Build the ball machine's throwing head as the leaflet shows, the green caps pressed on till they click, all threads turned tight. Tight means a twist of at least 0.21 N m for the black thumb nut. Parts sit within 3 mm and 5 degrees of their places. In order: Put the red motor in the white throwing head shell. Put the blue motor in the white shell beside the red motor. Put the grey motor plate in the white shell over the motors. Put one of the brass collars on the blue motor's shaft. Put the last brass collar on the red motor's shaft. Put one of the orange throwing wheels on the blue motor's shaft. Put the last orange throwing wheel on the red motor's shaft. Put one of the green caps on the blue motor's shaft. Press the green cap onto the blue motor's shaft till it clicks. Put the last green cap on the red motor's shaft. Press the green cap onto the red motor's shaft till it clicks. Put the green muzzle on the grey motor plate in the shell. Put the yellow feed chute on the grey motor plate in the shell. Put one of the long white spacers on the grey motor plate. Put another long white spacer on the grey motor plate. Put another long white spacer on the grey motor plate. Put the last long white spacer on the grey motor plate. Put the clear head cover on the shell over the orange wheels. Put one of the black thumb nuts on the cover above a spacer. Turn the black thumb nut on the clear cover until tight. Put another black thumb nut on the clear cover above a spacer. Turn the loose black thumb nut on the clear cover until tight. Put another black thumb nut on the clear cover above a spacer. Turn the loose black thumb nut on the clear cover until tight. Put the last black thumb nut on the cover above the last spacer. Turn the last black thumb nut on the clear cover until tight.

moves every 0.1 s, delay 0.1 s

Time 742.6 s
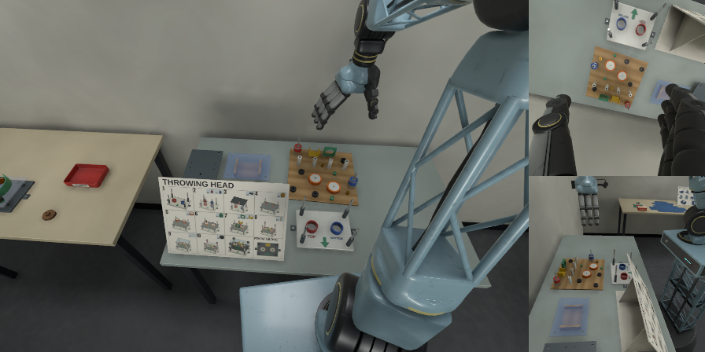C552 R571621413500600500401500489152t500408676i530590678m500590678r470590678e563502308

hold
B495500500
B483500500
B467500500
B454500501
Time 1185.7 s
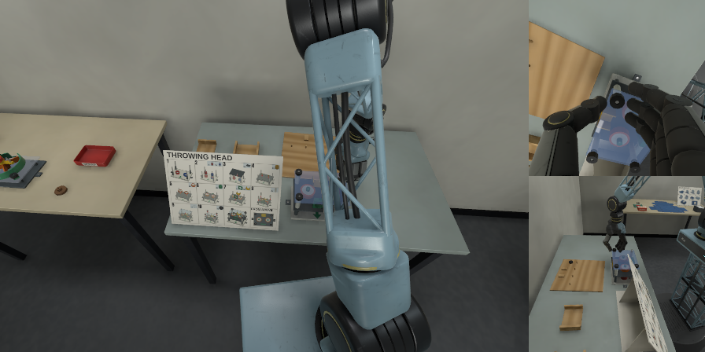C552 R582679403500600500532499405034t500471676i530527678m500528679r470527678e529524346

R500499499501448500500
R500499499500448500500
R500500499500449500500
R500500500500457501500
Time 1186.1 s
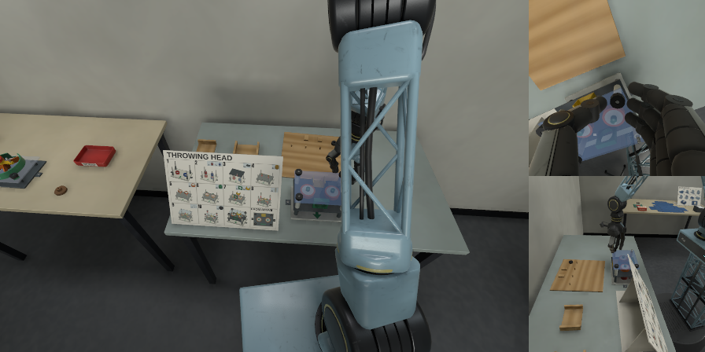C552 R582679403500600500589499454034t500471676i530527678m500528679r470527678e540520343

R500499499500468501500
R500500500500482500500
hold
hold
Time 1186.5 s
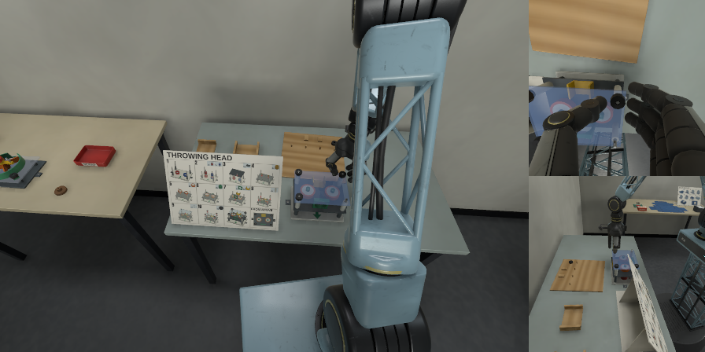C552 R582679402500600500600500493034t500471676i530527678m500528679r470527678e546519341

hold
hold
R500501497t500503500i500497500m500496500r500497500
R499501493t500506500i500493500m500492500r500493500
R499502492t500510500i500490500m500489500r500490500
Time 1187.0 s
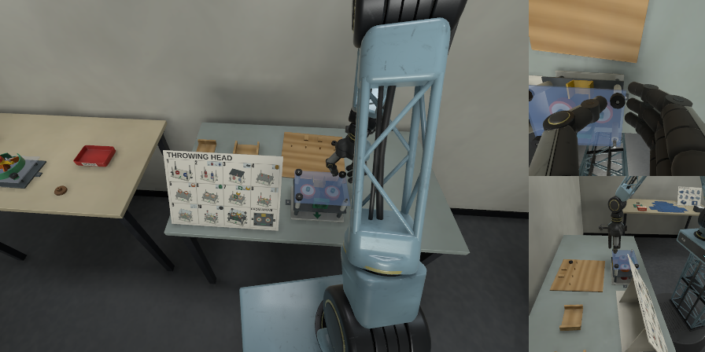C552 R582680402500600500600500492031t500472676i530526678m500526679r470526678e546519341

R499501493t500511500i500490500m500494499r500495500
R499501496t500505500i500495500m500499499r500495500
Ri500496500m500501499r500496500
Rt500508496i500496498m500491497r500494498
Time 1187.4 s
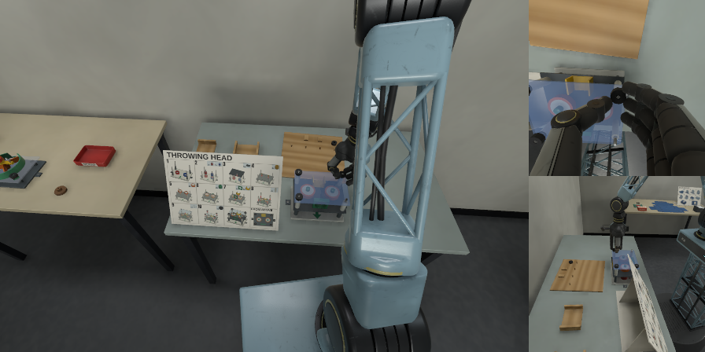C552 R582680399500600500600500492018t500480676i530517678m500522679r470518678e546518340

R500500500500501500500t500517492i500491496m500487496r500491496
R499500500500508500500t500513494i500493497m500489497r500495497
R498500501500518500500t500513494i500492497m500490497r500496498
R497500502500530500500t500515493i500491496m500489496r500497499
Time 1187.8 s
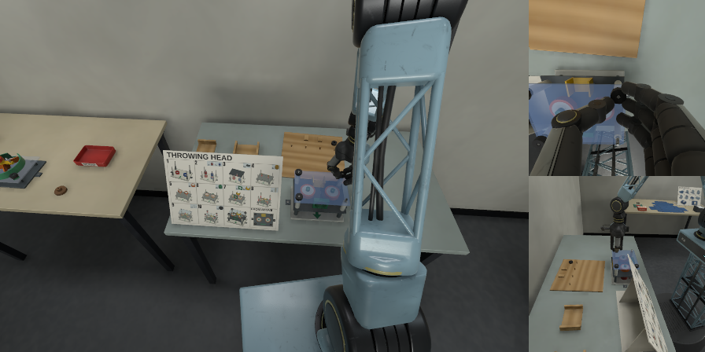C552 R581680399500600500599500484012t500484674i530515677m500519678r470510675e546518340

R496499503500540500500t500517492i500490496m500487496r500496499
R496500504500545500500t500520490i500488495m500486495r500495498
R497500504500546500500t500522489i500487495m500484494r500494498
R498499505500547500500i500486494
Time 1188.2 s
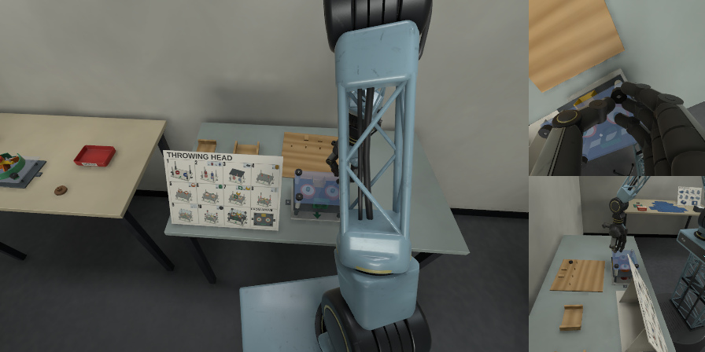C552 R580680400500600500575500433010t500485673i530515677m500518678r470506674e538520342

R499500505500547500500t500520490r500498499
R500500505500547499500t500519491i500488495
R501500505500547499500t500517492i500489496m500485495r500502501
R502500505500547500500i500490496
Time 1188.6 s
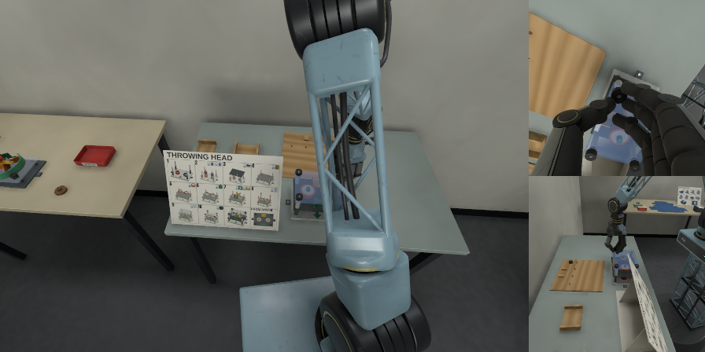C552 R579680403500600500517500402009t500486673i530515677m500518678r470503672e528524345

R503500504500546500500t500516493
R502501503499538500500t500515493
R500502501499528500500t500513494m500480492r500501500
R499502500499516500500t500510496i500495498m500480492r500502501
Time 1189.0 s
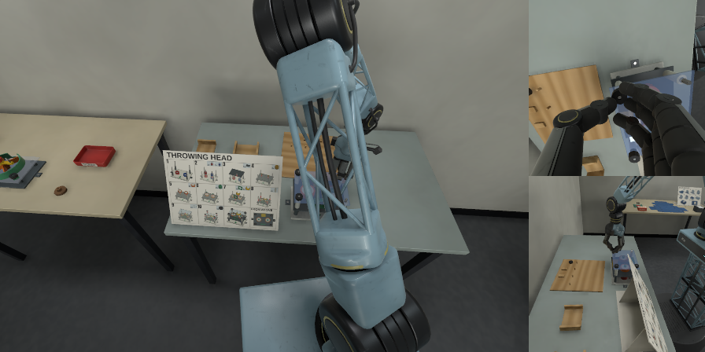C552 R580680405500600501461500408011t500488672i530511676m500522680r470505674e519529348

R498503500t500510496i500495498m500483494r500501501
Rt500510496i500498500
Rt500511496r500499500
Rt500509497m500488497
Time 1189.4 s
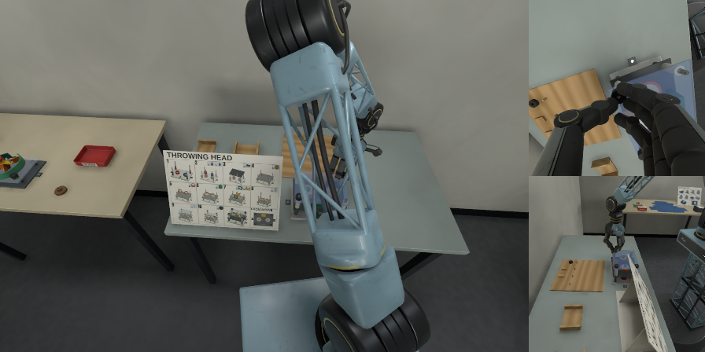C552 R580679405500600500452500412008t500490671i530508674m500521679r470506674e517531349

Rt500503499i500499500m500496499r500500499
Rt500499500i500500499m500500499r500501500
Ri500501500m500500499r500502500
Rt500498500m500500499r500502501
Ri500502501r500503501
Rt500495501i500504501m500502500r500504501
Rt500488502i500513502m500506499r500511501
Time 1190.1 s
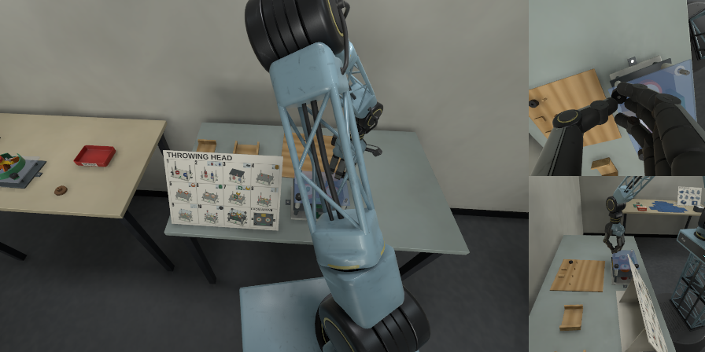C552 R580679405501600500452500412011t500489671i530508674m500523679r470508675e516531349

Rt500479505i500522504m500509499r500517503
Rt500473506i500528505r500517503
Rt500478504i500529505m500503500r500513502
Rt500493502i500508502m500499500
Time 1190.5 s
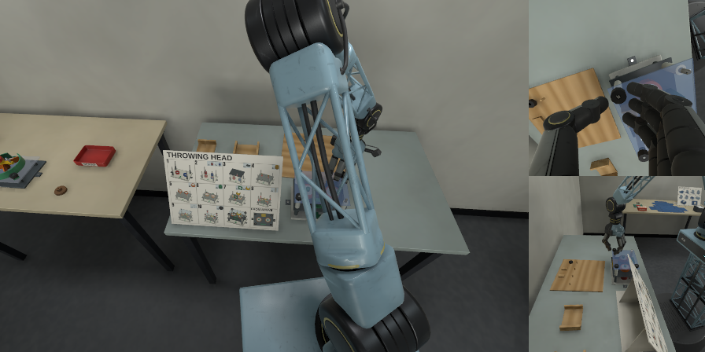C552 R580680405500600500452500412038t500470675i530529678m500531678r470524677e517531349

Rt500501500i500498500
Rt500505500i500493500r500502500
hold
Ri500497500
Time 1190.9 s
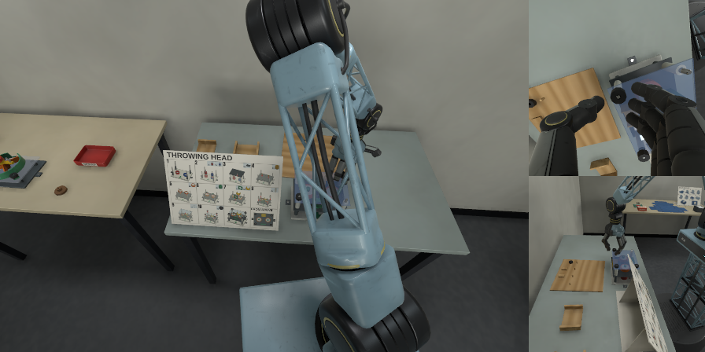C552 R580680405500600500452500412039t500468676i530531678m500530678r470529678e517531349

hold
R500499500
R500497500
R500491500
R501486502500498500500
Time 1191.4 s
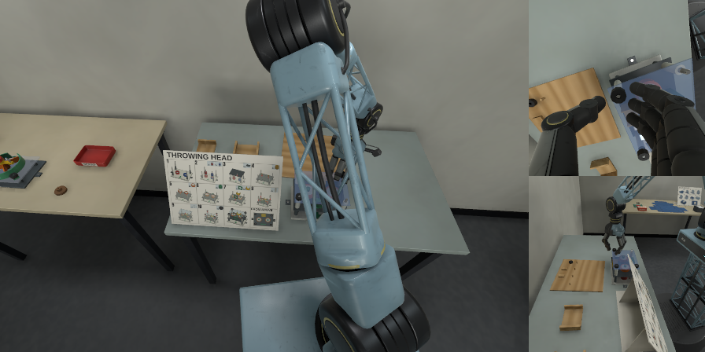C552 R580679405500600500452500412038t500468676i530530678m500530678r470529678e517531349

R503485512500487500500
R504489524500474500500
R506495535500461500500
R508501542500453500500
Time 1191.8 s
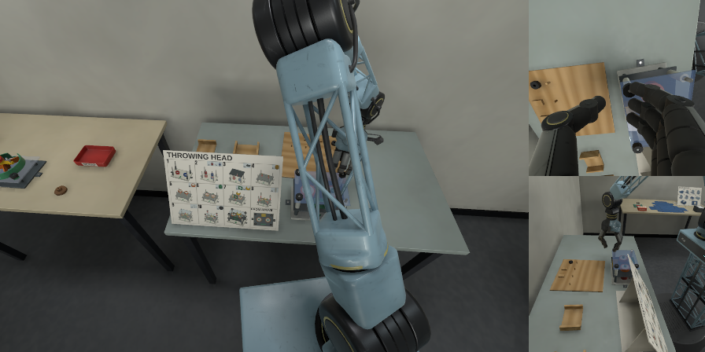C552 R581674411500600500476500403038t500468676i530530678m500530678r470530678e519529348

R510508545501450500500
R509514545501450501500
R509518545501450501500
R509521545501450500500
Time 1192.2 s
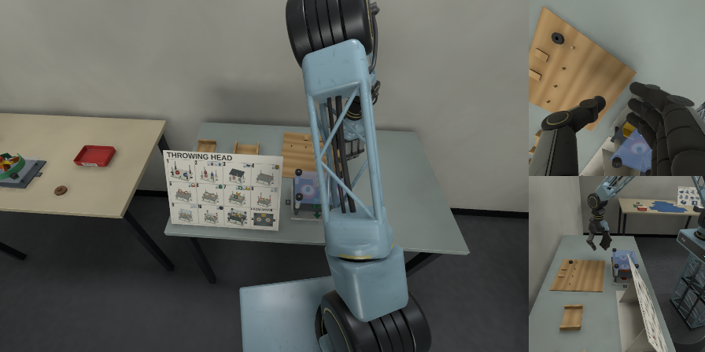C552 R585678430500600499547499412038t500468676i530530678m500530678r470530678e530534357

R508523545501450500500
R508523545501450501500
R509523545501450501500
R509524546502450501500
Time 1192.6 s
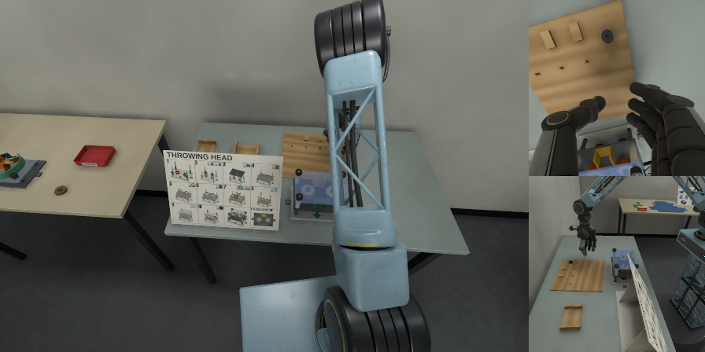C552 R589687449500600499594499467038t500468676i530530678m500530678r470530678e543545368

R508524545502450501500
R508523544501451501500
R508521538501458500500
R506520531501466500500
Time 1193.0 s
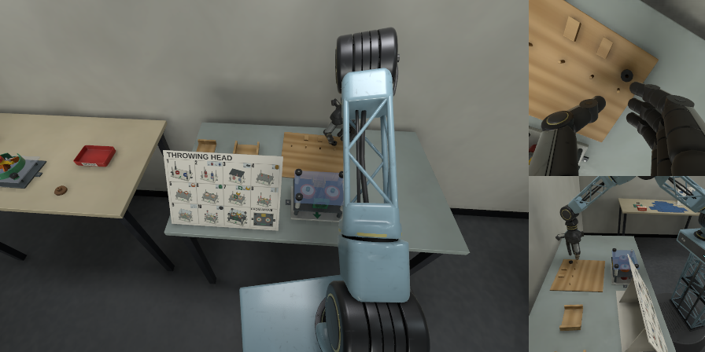C552 R593696468500600499593500537038t500468676i530530678m500530678r470530678e557560378

R503517520502477501500
R502514512502486501500
R501510505501494500500
R500506502
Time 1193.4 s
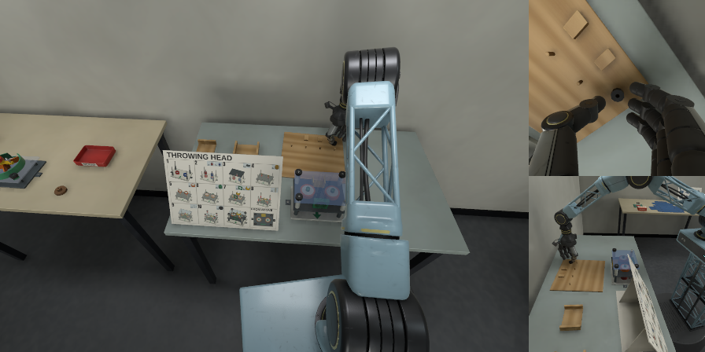C552 R594703476500600500577500564038t500468676i530530678m500530678r470530678e564571383

hold
hold
hold
hold
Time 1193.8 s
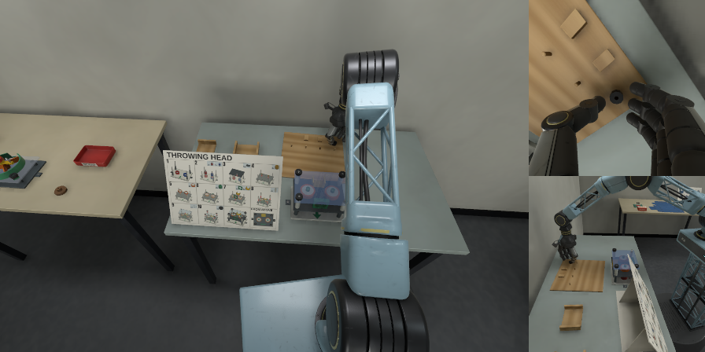C552 R594704476500600500577500564038t500468676i530530678m500530678r470530678e564572384

hold
R499502499
R498505498
R498513498
R499518500
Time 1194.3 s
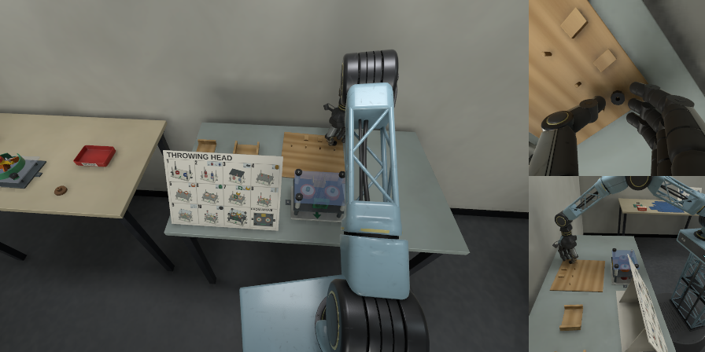C552 R594706475500600500577500563038t500468676i530530678m500530678r470530678e564572384

R500514501
hold
hold
R500501499t500502500i500498500m500498500r500499500
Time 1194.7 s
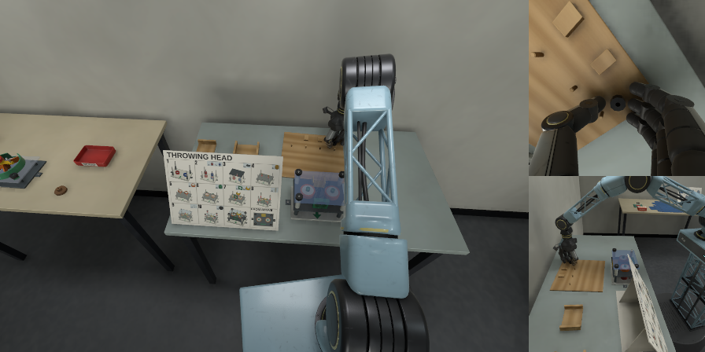C552 R594710476500600500577500563038t500468676i530529678m500529678r470530678e564575385

Rt500505500i500495500m500495500r500495500
R500500499500499500500t500509500i500491500m500491500r500492500
Rt500511500i500490500m500489500r500489500
Rt500503499i500499500m500499500r500499500
Rt500505498i500499499m500498499r500499499
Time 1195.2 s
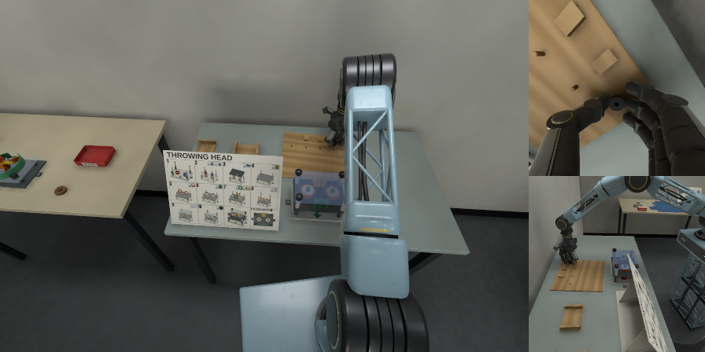C552 R594710475500600500577500564024t500475676i530521678m500522679r470521678e564575385

Rt500507497i500499499m500497498r500500499
hold
Ri500497500m500495499r500498500
R500499500m500494499
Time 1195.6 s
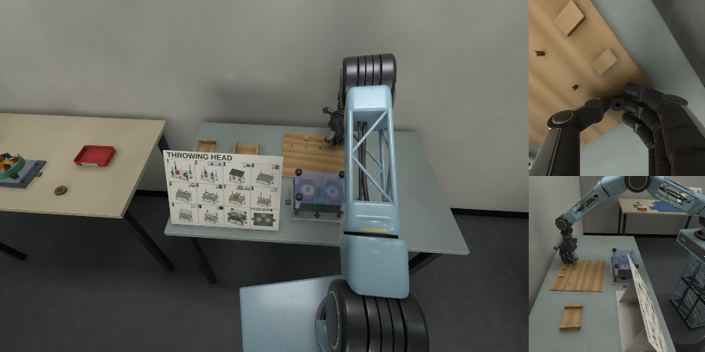C552 R594710475500600500577500564023t500478675i530520677m500524678r470521677e564575385

R500493500i500498500r500498500
R500485498500498500500m500492498
R499478489500487500500
R498475479500475500500r500499500
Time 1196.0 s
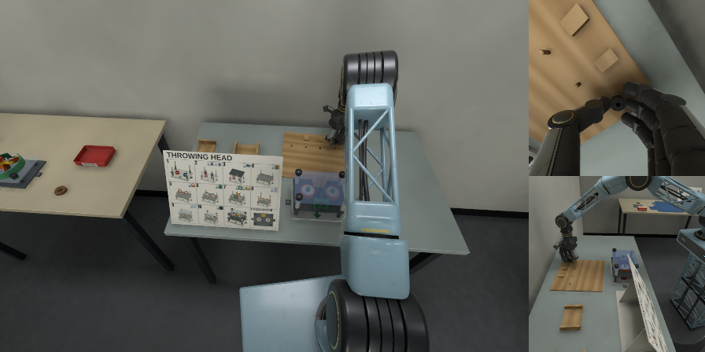C552 R594706475500600500575500566022t500478675i530518677m500524679r470519677e564573384

R496474470500464500500
R495475465500457500500t500505499
R494475461500453500500
R495475460500451500500
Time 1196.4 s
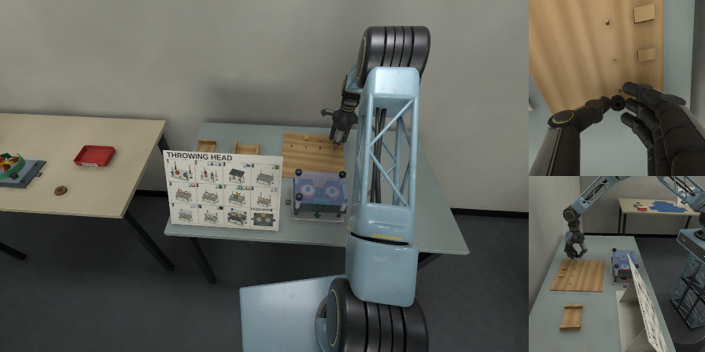C552 R592696462501600501529499596022t500478675i530518677m500524679r470519677e568556375

R495475460500450500500
R495475459500450501500
R495474459499450501500i500499500m500491498r500499500
R496474459499450501500
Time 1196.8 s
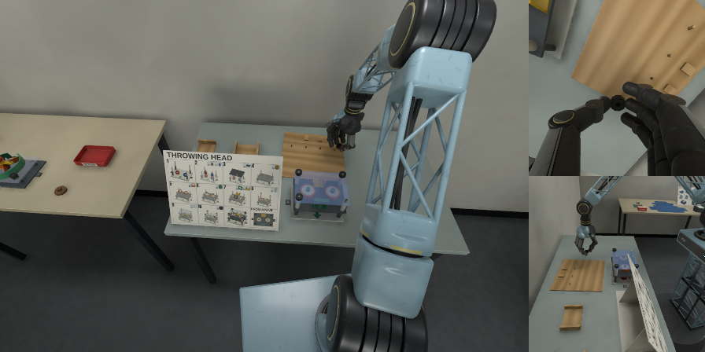C552 R590685445500600502458498591022t500478675i530518677m500524679r470519677e576539361

R496477460500451501500
R496480460500452501500
R496483460499452500500
R495487461499451500500
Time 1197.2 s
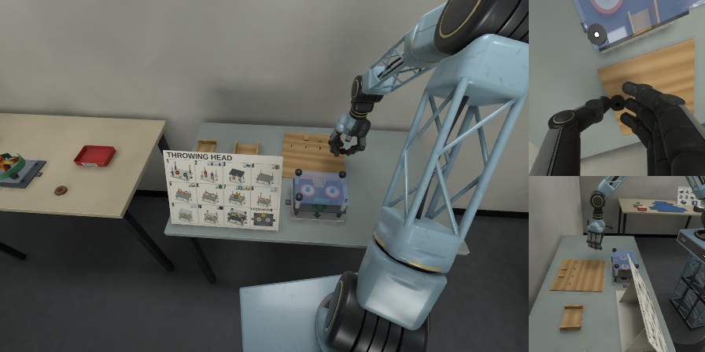C552 R587676428498600502408498540022t500478675i530517677m500524679r470518677e584527345

R495492461499450501500
R496496459499450501500
R496499458499449501500
R495500458499449501500
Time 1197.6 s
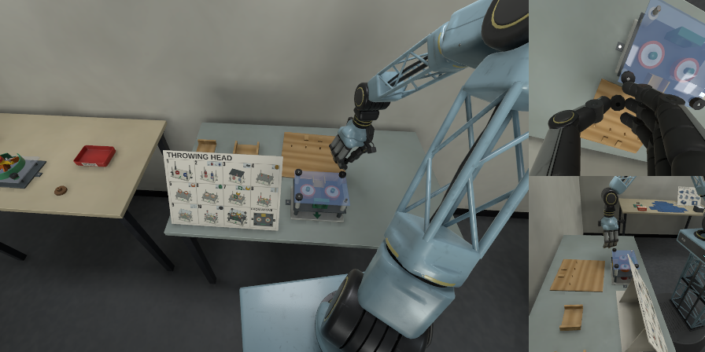C552 R585673410498600500405498469022t500478675i530517677m500524679r470518677e591520333

R495500459499449501500i500499500m500490497
R495500459499449501500
R495500459498449500500
R494500458498449500500
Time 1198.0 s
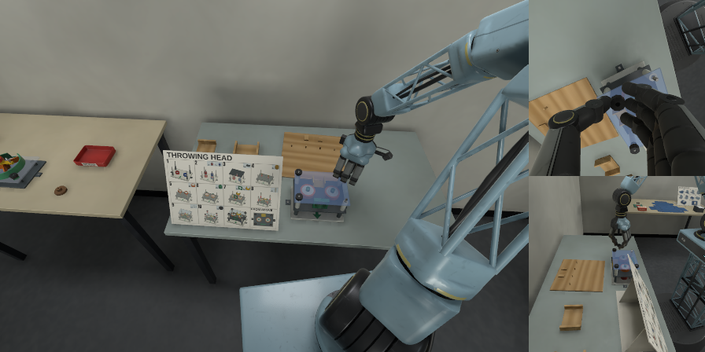C552 R583673393498600497452497412022t500478675i530516677m500523679r470518677e597517321

R495501461499452500500
R496501467499460501500
R497503475499470500500e513500487
R498507483499479500500e518506493
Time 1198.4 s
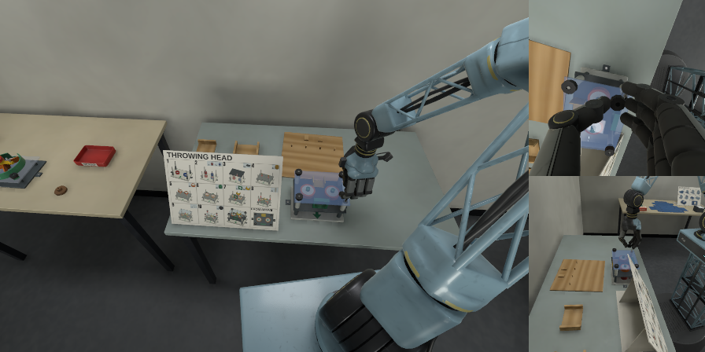C552 R581673378501600496515496401022t500478675i530516677m500523679r470518677e601514312

R499508490499487500500e520509498
R500507496e517509501
Re511506502
R500502500
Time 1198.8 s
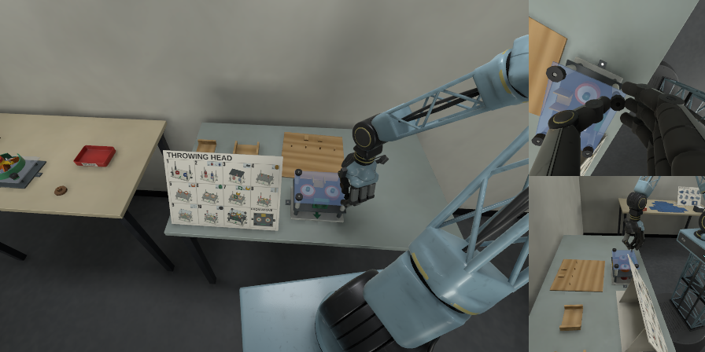C552 R580676374502600495531495405022t500478675i530516677m500523679r470518677e609518310

hold
hold
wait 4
R499500500e504502499
R498500500e508504499
